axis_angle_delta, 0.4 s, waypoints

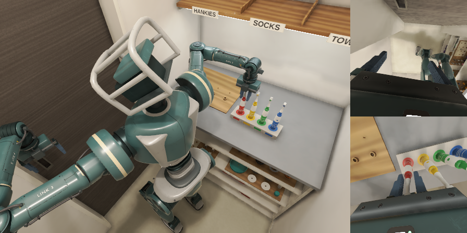R -42 -526 162, 0 0 -100, -99 -10 0, 28. L 311 402 250, 0 0 -100, 0 -100 0, 110. Base. Camera -375 241 943, 51 -40 -76, -69 -72 -9

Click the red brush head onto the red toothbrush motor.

right position: 0.0 0.1 0.5; gripper: 3.0
left position: 0.0 0.0 0.0
base: 0.0 0.0 0.0
